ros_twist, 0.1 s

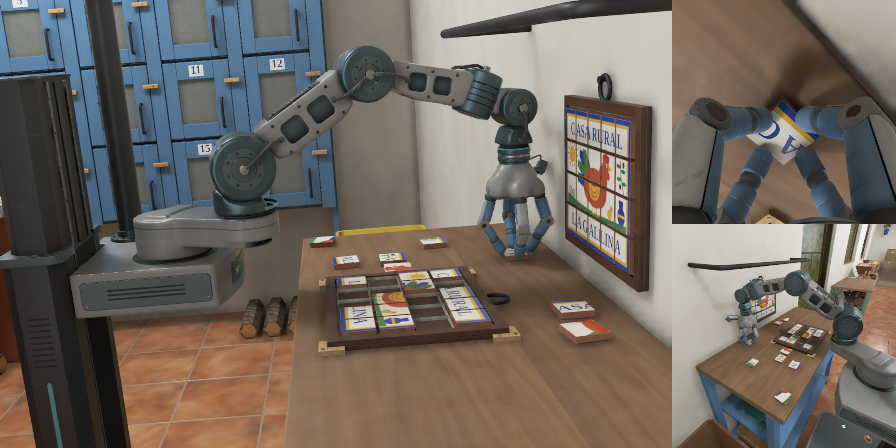R 707 11 847, 0 0 -100, -4 -100 0, 36, tips 0 -27 158, 28 0 158, 0 28 158, -29 0 158. Base. Camera 354 -1337 1224, 1 97 -22, 100 -3 -8

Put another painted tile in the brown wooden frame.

twist: {linear: {x: 0.000, y: 0.000, z: 0.000}, angular: {x: 0.00, y: 0.00, z: 0.00}}
gripper: {position: 0.026}
thumb: {thumb_x: 0.000, thumb_y: 0.032, thumb_z: -0.014}
index: {index_x: -0.038, index_y: 0.000, index_z: -0.019}
middle: {middle_x: 0.000, middle_y: -0.036, middle_z: -0.018}
ring: {ring_x: 0.035, ring_y: 0.000, ring_z: -0.018}
cmd_vel: {linear: {x: 0.000, y: 0.000}, angular: {z: 0.00}}
